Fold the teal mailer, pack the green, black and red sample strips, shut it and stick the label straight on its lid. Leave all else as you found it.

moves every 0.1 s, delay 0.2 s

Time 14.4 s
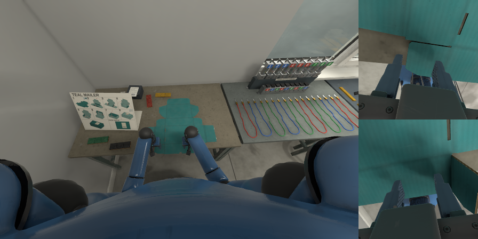C558 R518711324501600500600499504050e554655252 L460711321509600500600491505050e447655242

R501509500 L501508500
R501518500 L501515500
R500518500 L501514500
R500513500 L501509500
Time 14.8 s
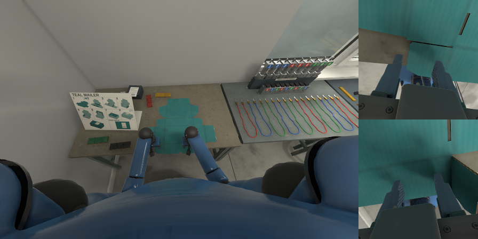C558 R518713324500600500600500504050e554655252 L460712321508600500600492505050e447655242

R500511500500499500500 L504505501
L507503501
L509502501
L510501502
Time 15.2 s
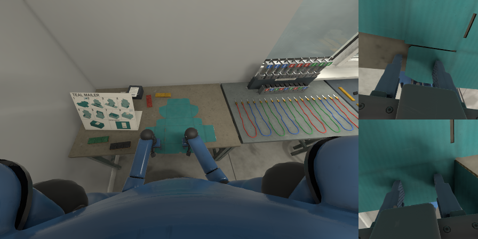C558 R518716325500600501600500504050e554655254 L461716323507600501600493504051e447655244

L508497502
L507491502
L507487502
L509485502
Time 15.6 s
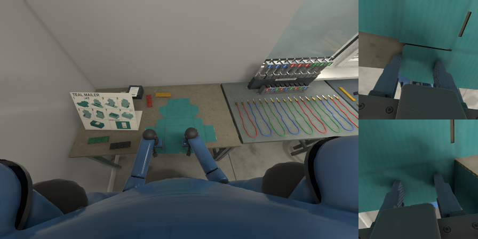C558 R519716325500600500600500504050e554655253 L463716322506600500600494505053e447655243

L511485502500500498507
L510487502500500497500
L502498502500500495500
L493510502500500493500
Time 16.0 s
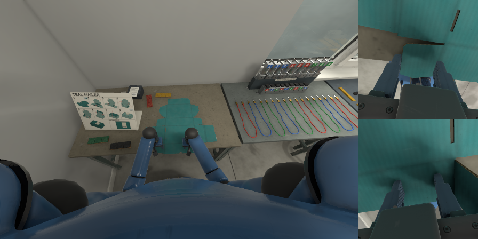C558 R519716325500600500600500504050e554655253 L464709322506600500600494505053e447655244

L491518502500500491500
L493519501500500491510
L499512501500500494500
L505503502500500496490
